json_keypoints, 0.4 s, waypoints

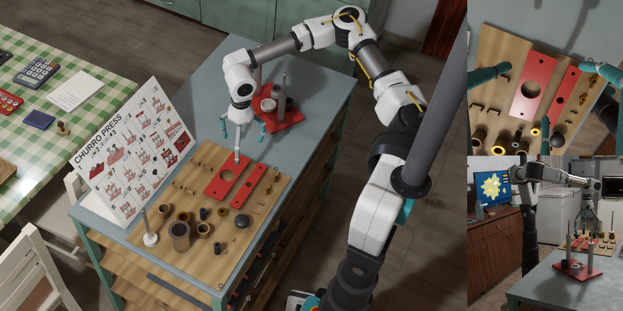R 509 -192 129, 0 0 -100, -99 16 0, 120, tips 0 -66 200, 57 33 200, -58 33 200. Base. Camera -22 767 1461, 31 -54 -78, -87 -50 0
{"arm": {"points": [509.0, -191.2, 249.3, 577.6, -203.0, 129.1, 439.5, -180.6, 129.5], "thumb": [0.0, -66.1, 199.7], "index": [57.5, 33.2, 199.6], "middle": [-57.6, 33.4, 199.6]}, "base": [0.0, 0.0, 0.000]}

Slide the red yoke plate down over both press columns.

{"arm": {"points": [512.4, -140.9, 194.8, 582.8, -140.8, 74.9, 442.5, -141.2, 74.6], "thumb": [0.0, -66.3, 199.7], "index": [57.1, 33.7, 199.4], "middle": [-57.8, 33.7, 199.6]}, "base": [0.0, 0.1, 0.000]}
